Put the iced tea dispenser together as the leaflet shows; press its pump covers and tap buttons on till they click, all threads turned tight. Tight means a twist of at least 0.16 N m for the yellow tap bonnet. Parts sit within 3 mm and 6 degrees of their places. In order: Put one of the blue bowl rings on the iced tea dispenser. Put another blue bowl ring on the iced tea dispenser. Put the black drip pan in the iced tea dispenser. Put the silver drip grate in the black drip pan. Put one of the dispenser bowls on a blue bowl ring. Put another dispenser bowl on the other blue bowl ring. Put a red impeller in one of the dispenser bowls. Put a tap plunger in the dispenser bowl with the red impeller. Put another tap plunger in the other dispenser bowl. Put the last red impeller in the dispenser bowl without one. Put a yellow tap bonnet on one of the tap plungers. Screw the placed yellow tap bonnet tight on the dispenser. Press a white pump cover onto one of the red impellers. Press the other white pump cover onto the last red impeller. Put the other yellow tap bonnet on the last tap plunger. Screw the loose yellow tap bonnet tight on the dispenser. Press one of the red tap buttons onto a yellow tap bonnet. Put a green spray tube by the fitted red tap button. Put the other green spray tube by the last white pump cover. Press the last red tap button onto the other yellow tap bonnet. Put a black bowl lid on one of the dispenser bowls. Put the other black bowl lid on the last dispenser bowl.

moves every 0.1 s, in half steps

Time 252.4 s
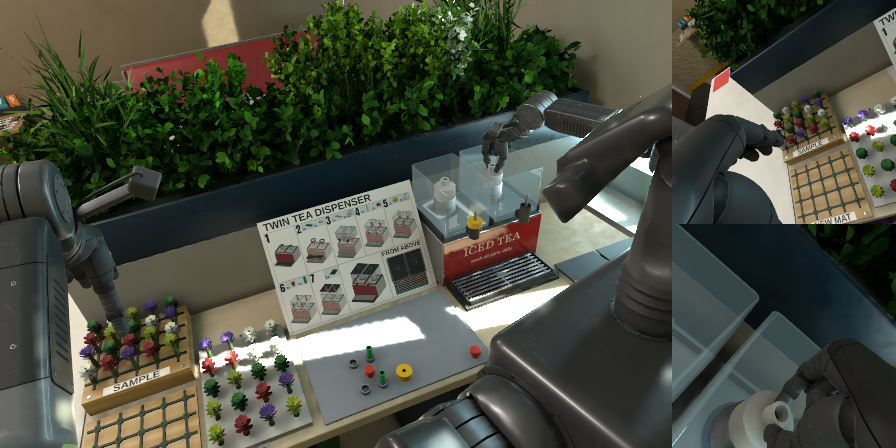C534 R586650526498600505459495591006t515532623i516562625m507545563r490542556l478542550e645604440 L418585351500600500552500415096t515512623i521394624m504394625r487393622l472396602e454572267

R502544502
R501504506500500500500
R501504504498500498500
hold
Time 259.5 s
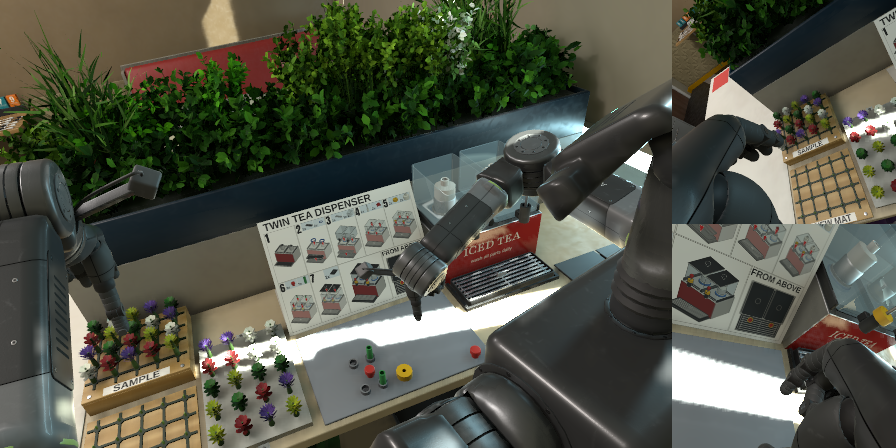C534 R520673421502600502522498598031t515515624i515579626m506544574r490540566l479539559e576604438 L418585352500600500552500415096t515512623i521394624m504394625r487393622l472396602e454572267

R458586443500516502500
R463590450500514500500
R472586463498514500500e463596460
R480580473498512502500e483604465
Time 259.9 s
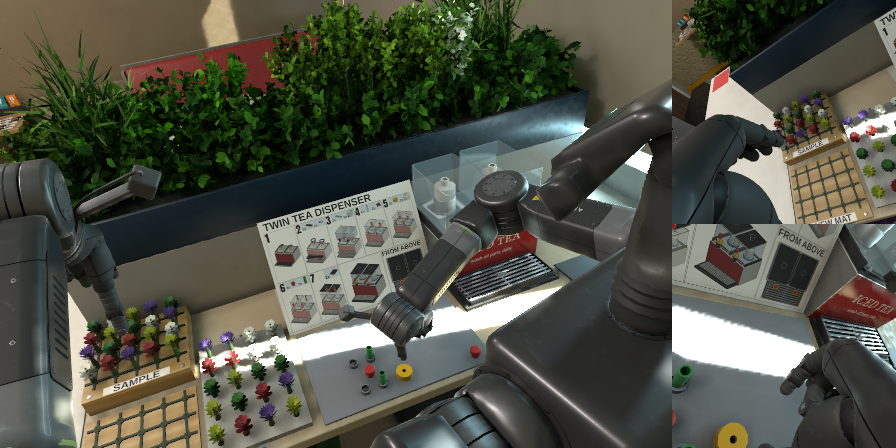C534 R512690411502600502532498595031t515515624i515579626m506544574r490540566l479539559e564620430 L418585352500600500552500415096t515512623i521394624m504394625r487393622l472396602e454572267

R493564487e499588476
R499544494500502502500e505562483
R502522500e504534491
Re501514494
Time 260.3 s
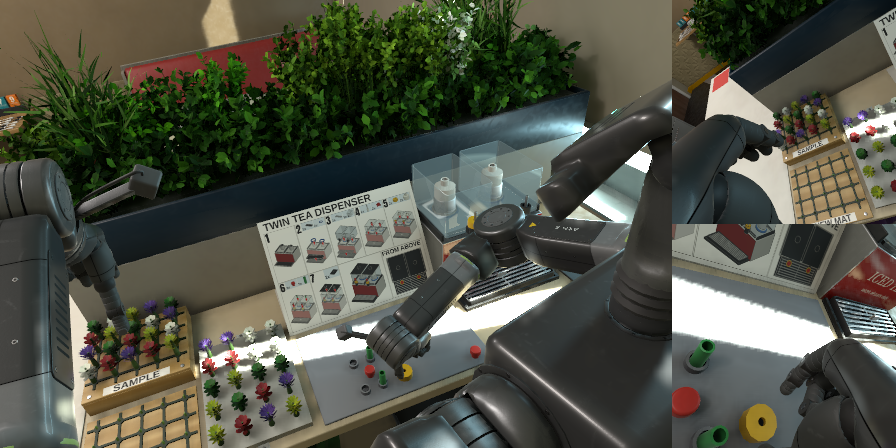C534 R511700409501600501535498594031t515515624i515579626m506544574r490540566l479539559e564633426 L418585352500600500552500415096t515512623i521394624m504394625r487393622l472396602e454572267

hold
hold
R502500502
hold
hold
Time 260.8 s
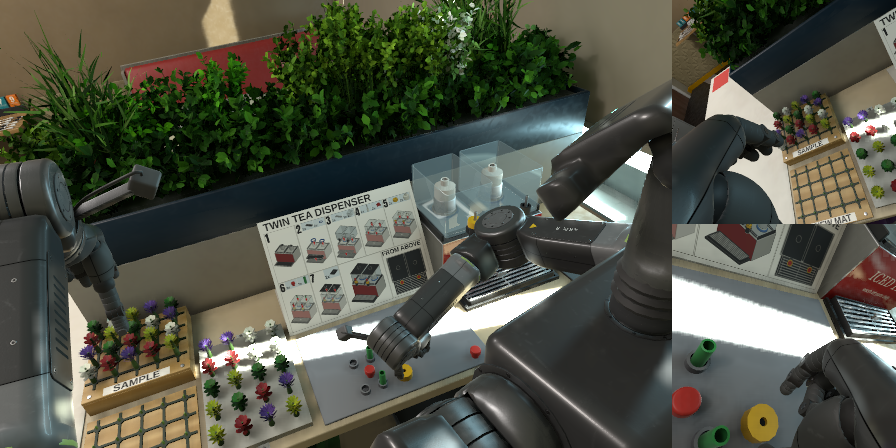C534 R511701409501600502535498594031t515515624i515579626m506544574r490540566l479539559e565634426 L418585352500600500552500415096t515512623i521394624m504394625r487393622l472396602e454572267

R502500502
hold
hold
R502498502
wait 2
R502514502500502500500e500520492
R502528502502502500500e505538487
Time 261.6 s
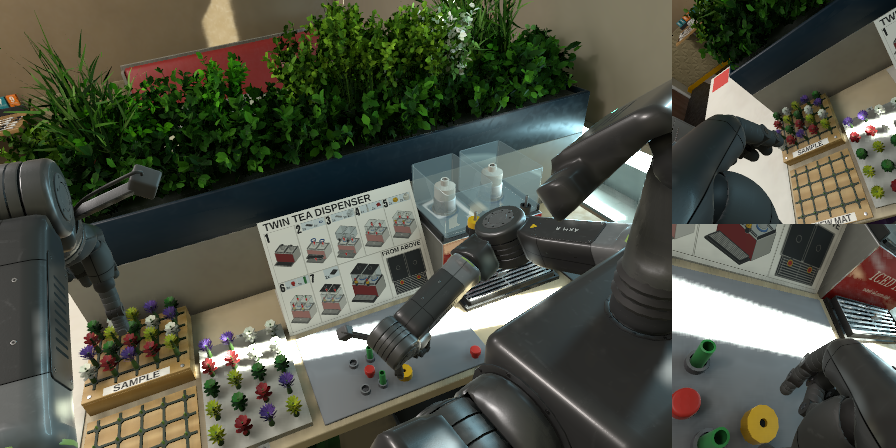C534 R511701410501600502535498594031t515515624i515579626m506544574r490540566l479539559e565635426 L418585352500600500552500415096t515512623i521394624m504394625r487393622l472396602e454572267

R502536502e509548482
R502530500e509544484
R502518500e506528489
hold
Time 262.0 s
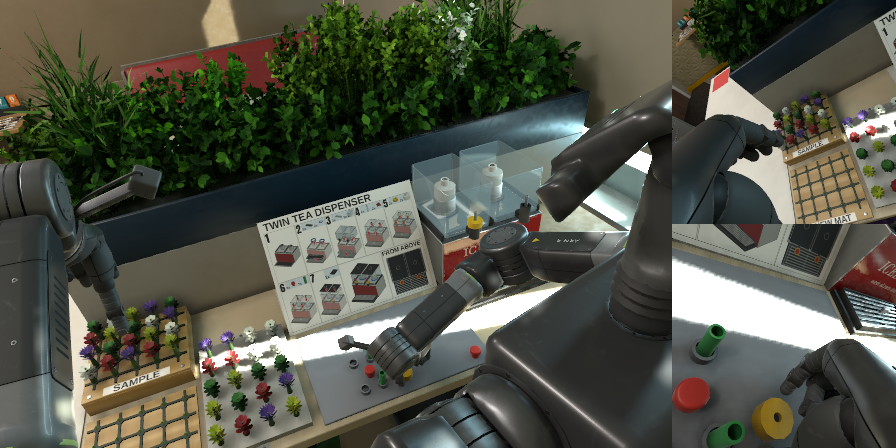C534 R511708410502600502535497593031t515515624i515579626m506544574r490540566l479539559e567643423 L418585352500600500552500415096t515512623i521394624m504394625r487393622l472396602e454572267

R500498502
Rt500503500i500497500
Rt500505500i500495500
Rt500505500i500494499e503512495
Rt500504500i500494499
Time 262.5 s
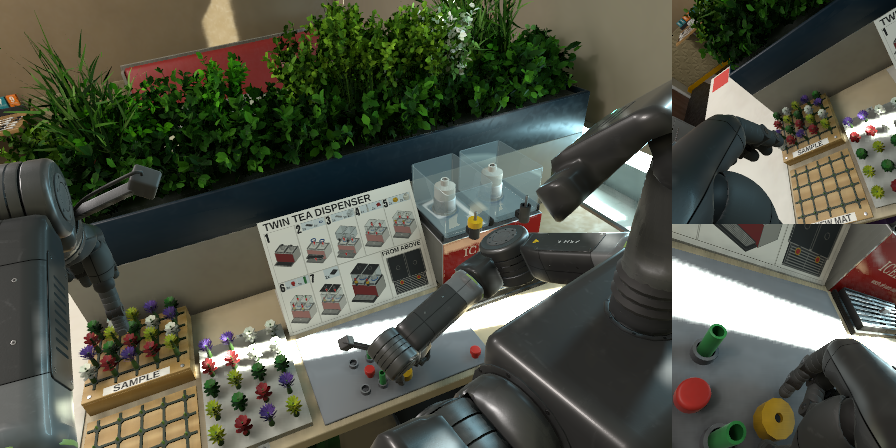C534 R511708410501600503535497593026t515518624i515575626m506544574r490540566l479539559e567644423 L418585352500600500552500415096t515512623i521394624m504394625r487393622l472396602e454572267

R504500499t500504500i500495500
hold
Rt500504500i500496500
Rt499500500i500499500
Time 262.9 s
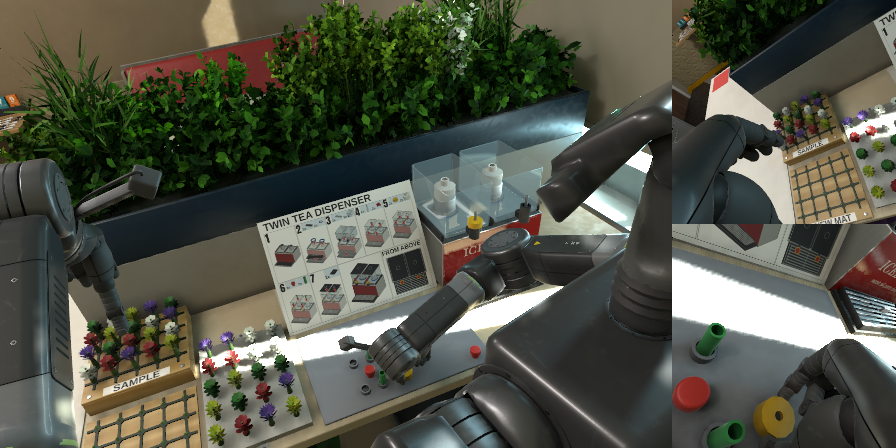C534 R511708410501600503535497593020t515522624i515570626m506544574r490540566l479539559e568645423 L418585352500600500552500415096t515512623i521394624m504394625r487393622l472396602e454572267

Rt500507499i500493499m500500499r500500499l500501499
Rt501514497i501486496m500500497r500500497l500500498
Rt502519496i502482495l501500497
Rm500500497r500500497l501500497
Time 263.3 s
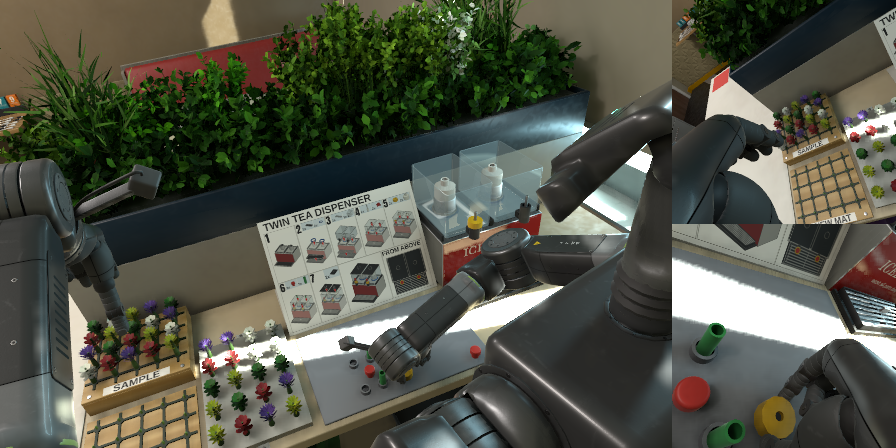C534 R511708410501600503535497593017t515523624i515568625m506544572r490540564l479539557e568645423 L418585352500600500552500415096t515512623i521394624m504394625r487393622l472396602e454572267

Rt502519495i503482495m500500497r500500497e503510493
Rm500500497r500500497l500500498
Rm500500497r500500497l500500498
Rm500500497r500500497l500501498
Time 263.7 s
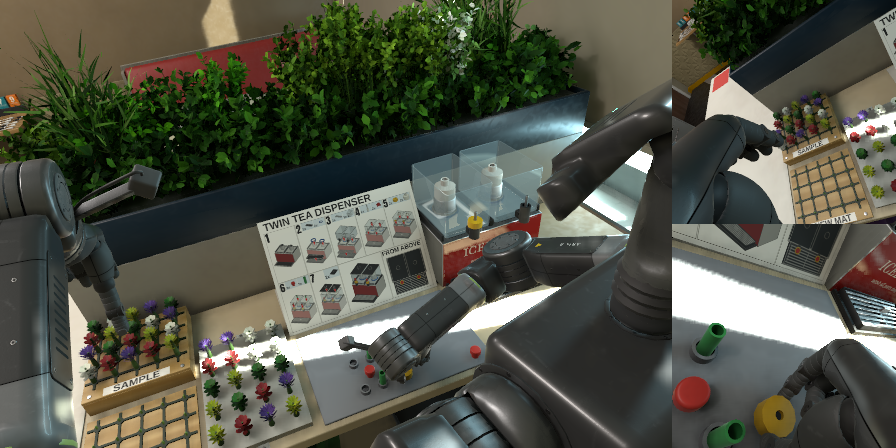C534 R511708410501600503535497593016t515524624i516568625m507544567r490540559l479539554e568646422 L418585352500600500552500415096t515512623i521394624m504394625r487393622l472396602e454572267

hold
Rm500500497r500501498l500501498
R502488502
R505470503500502500500
R510448510500506500500m500501498r499501499l500501499e494460522
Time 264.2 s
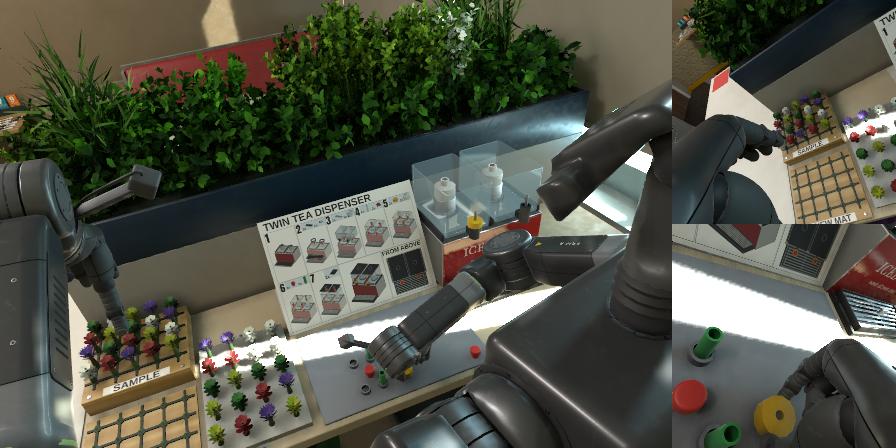C534 R511706410501600503536497593016t515524624i516568625m507544564r491541558l479540552e569645423 L418585352500600500552500415096t515512623i521394624m504394625r487393622l472396602e454572267

R520430520500512500500e495426538
R535418534500514500500e506406550
R550414545500516500500r500501499l500501499e525404554
R560418555500518500500e541412553
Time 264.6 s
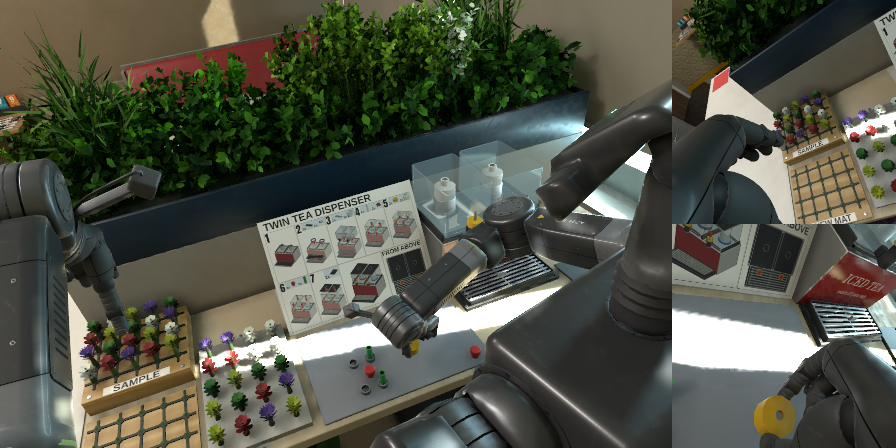C534 R516693414501600503542497590017t515524624i516568625m507545563r490542557l478541551e570629432 L418585352500600500552500415096t515512623i521394624m504394625r487393622l472396602e454572267

R566422562498520498500e553418548
R568430564498518498500e558414543
R568432566500518500500e561402537
R571436567500518500500e560392526
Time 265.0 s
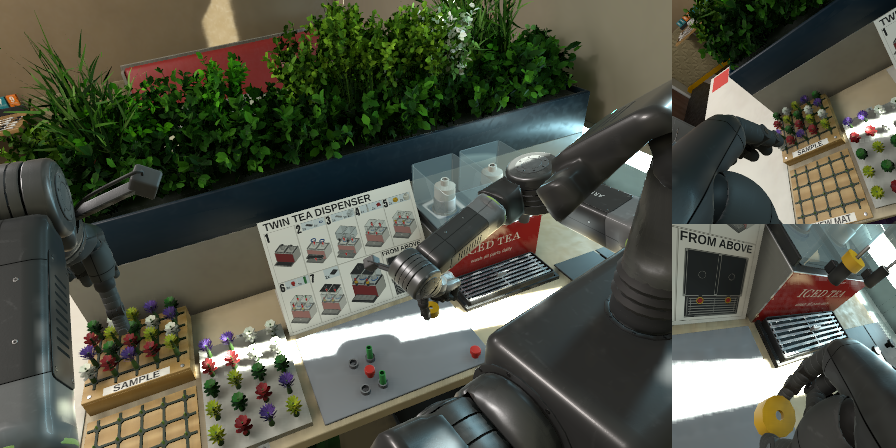C534 R529678426501600502553498584017t515524624i516568625m507545563r490542556l478542551e582611441 L418585353500600500552500415096t515512623i521394624m504394625r487393622l472396602e454572267

R573438567500518498500e565388517 Le500502498
R575440568500518498500e567388507
R575444568500518498500e569402500
R576446570500518500500e575416495
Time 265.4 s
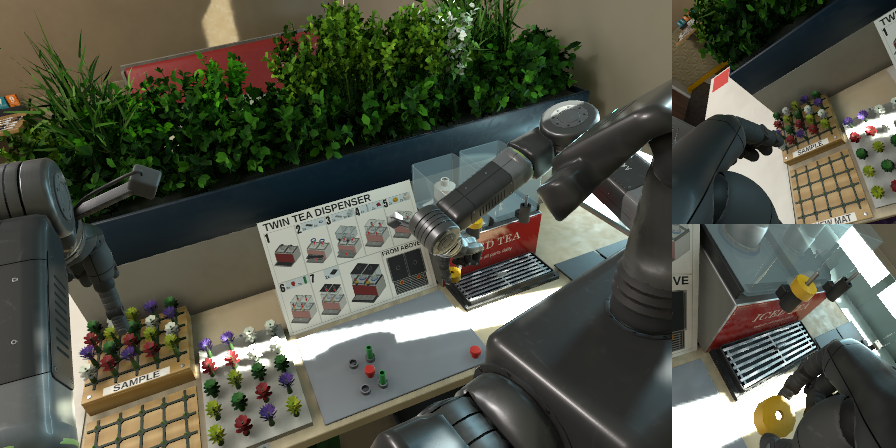C534 R545665441502600502565497576017t515524624i516568625m507545563r490542556l478542551e596590443 L418585352500600500552500415096t515512623i521394624m504394625r487393622l472396602e454572267

R577448570500518500500e581442496
R578450572500518500500e581464496
R578454574500518498500e581480496
R578454574500518498500e580486494
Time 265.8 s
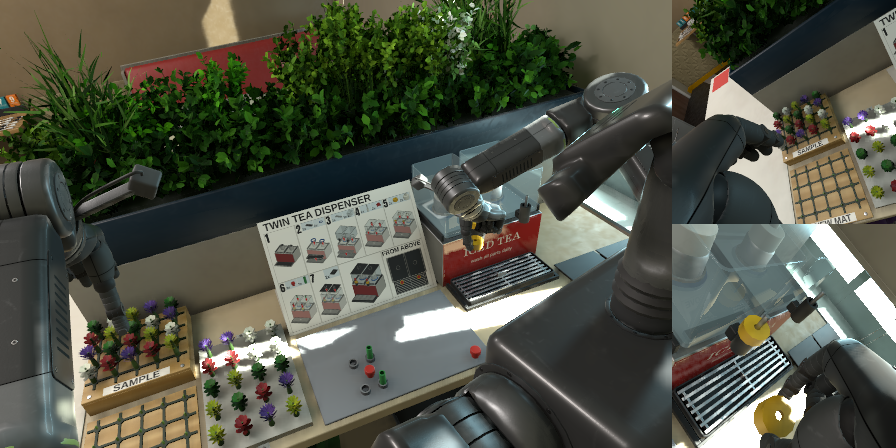C534 R560655456502600501574498567017t515524624i516568625m507545563r490542556l478542551e613581442 L418585352500600500552500415096t515512623i521394624m504394625r487393622l472396602e454572267

R580458574500518500500e576490491
R580460574502518500500
R581464575502518500500
R581468577502518500500
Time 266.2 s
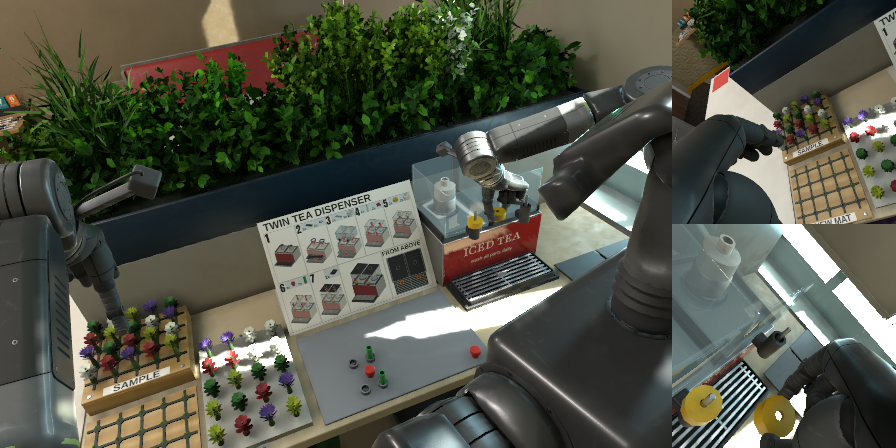C534 R576647470502600501582498558017t515524624i516568625m507545563r490542556l478542551e628580440 L418585352500600500552500415096t515512623i521394624m504394625r487393622l472396602e454572267

R583474577500518500500
R580482574500518500500e541504490
R577490570500516500500e533510493
R563500559502514500500e526516497
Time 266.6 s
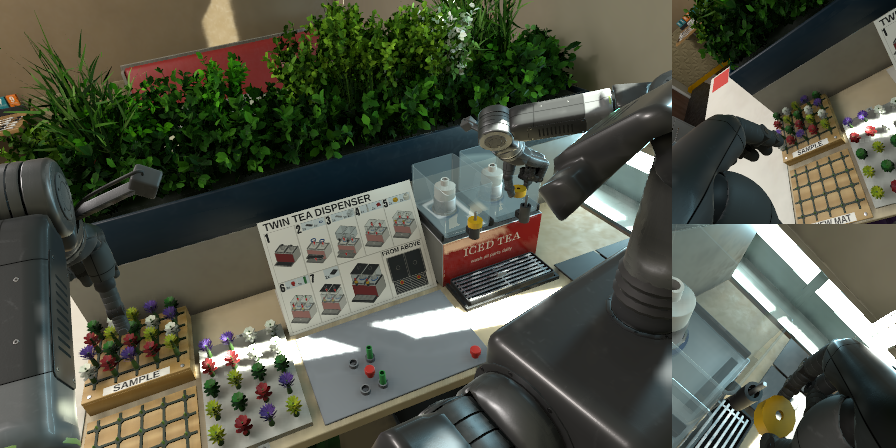C534 R591643485502600500588498547017t515524624i516568625m507545563r490542556l478542551e637581438 L418585352500600500552500415096t515512623i521394624m504394625r487393622l472396602e454572267

R550512543502510498500
R530520527502506498500
R513524512
R503520504
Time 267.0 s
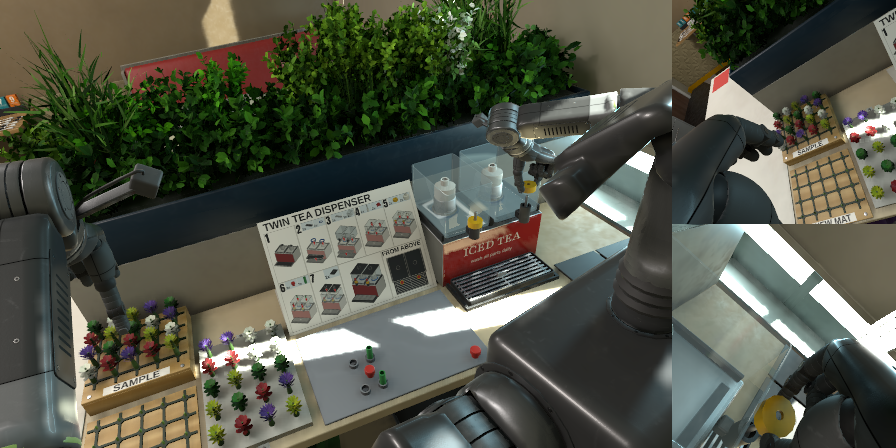C534 R599647491503600501590497543017t515524624i516568625m507545563r490542556l478542551e639585439 L418585353500600500552500415096t515512623i521394624m504394625r487393622l472396602e454572267

hold
hold
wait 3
R500498498
hold
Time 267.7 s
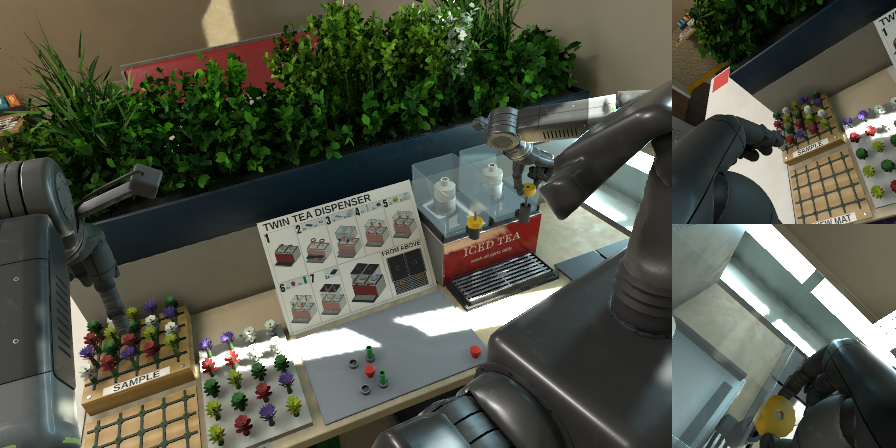C534 R598648491503600501590497543017t515524624i516568625m507545563r490542556l478542551e639585439 L418585352500600500552500415096t515512623i521394624m504394625r487393622l472396602e454572267

hold
hold
R500500500500502502500
R502500498499502504500
R502502498
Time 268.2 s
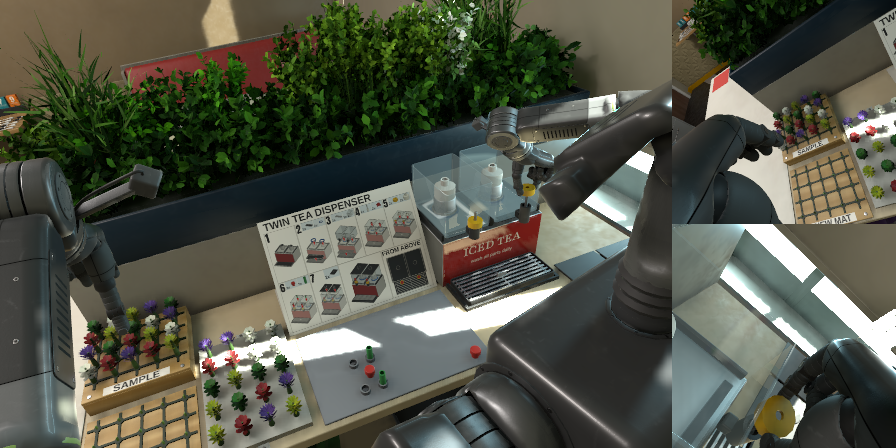C534 R598648491502600501591498542017t515524624i516568625m507545563r490542556l478542551e639585439 L418585352500600500552500415096t515512623i521394624m504394625r487393622l472396602e454572267

R502506498
R502510500
R502510500
R502510500
